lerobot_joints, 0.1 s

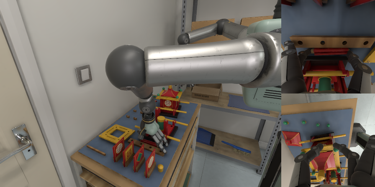R joints 120 59 -126 114 -75 9 -39, 471 -345 192, 1 0 -100, -100 0 -1, 26, tips 0 -23 145, 23 102 129, 0 21 147, -23 103 129. L joints 93 35 -123 108 -52 -6 -23, 467 140 32, 2 -14 -99, 100 -6 3, 96, tips 0 61 145, 23 -93 137, 0 -53 147, -23 -79 145. Torso joints 790. Base. Camera 188 670 556, 48 -79 -39, -86 -51 -5
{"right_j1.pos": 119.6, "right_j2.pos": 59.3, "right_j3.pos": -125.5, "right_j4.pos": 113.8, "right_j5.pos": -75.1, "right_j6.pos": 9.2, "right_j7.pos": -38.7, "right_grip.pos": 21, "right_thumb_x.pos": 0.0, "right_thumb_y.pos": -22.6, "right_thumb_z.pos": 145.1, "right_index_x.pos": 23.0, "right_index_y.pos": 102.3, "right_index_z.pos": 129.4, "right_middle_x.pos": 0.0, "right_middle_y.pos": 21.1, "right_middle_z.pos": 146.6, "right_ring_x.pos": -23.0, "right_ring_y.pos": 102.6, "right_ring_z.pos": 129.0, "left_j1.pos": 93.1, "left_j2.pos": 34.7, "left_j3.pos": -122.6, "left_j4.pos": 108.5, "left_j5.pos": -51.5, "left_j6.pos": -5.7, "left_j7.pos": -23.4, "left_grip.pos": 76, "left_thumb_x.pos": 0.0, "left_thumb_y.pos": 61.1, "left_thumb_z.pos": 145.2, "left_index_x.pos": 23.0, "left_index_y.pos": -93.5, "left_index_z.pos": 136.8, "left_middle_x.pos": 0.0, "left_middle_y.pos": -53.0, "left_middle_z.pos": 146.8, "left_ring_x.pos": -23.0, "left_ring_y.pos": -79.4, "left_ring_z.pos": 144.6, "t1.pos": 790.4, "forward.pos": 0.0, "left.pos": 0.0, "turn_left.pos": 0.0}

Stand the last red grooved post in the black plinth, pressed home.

{"right_j1.pos": 119.6, "right_j2.pos": 59.2, "right_j3.pos": -125.5, "right_j4.pos": 113.8, "right_j5.pos": -75.1, "right_j6.pos": 9.2, "right_j7.pos": -38.7, "right_grip.pos": 20, "right_thumb_x.pos": 0.0, "right_thumb_y.pos": -22.5, "right_thumb_z.pos": 145.2, "right_index_x.pos": 23.0, "right_index_y.pos": 102.4, "right_index_z.pos": 129.7, "right_middle_x.pos": 0.0, "right_middle_y.pos": 20.9, "right_middle_z.pos": 146.6, "right_ring_x.pos": -23.0, "right_ring_y.pos": 102.6, "right_ring_z.pos": 129.1, "left_j1.pos": 93.1, "left_j2.pos": 35.0, "left_j3.pos": -122.6, "left_j4.pos": 108.6, "left_j5.pos": -51.2, "left_j6.pos": -6.2, "left_j7.pos": -23.7, "left_grip.pos": 65, "left_thumb_x.pos": 0.0, "left_thumb_y.pos": 50.9, "left_thumb_z.pos": 146.2, "left_index_x.pos": 23.0, "left_index_y.pos": -89.6, "left_index_z.pos": 139.8, "left_middle_x.pos": 0.0, "left_middle_y.pos": -37.3, "left_middle_z.pos": 146.7, "left_ring_x.pos": -23.0, "left_ring_y.pos": -77.9, "left_ring_z.pos": 145.3, "t1.pos": 790.3, "forward.pos": 0.1, "left.pos": 0.0, "turn_left.pos": 0.0}
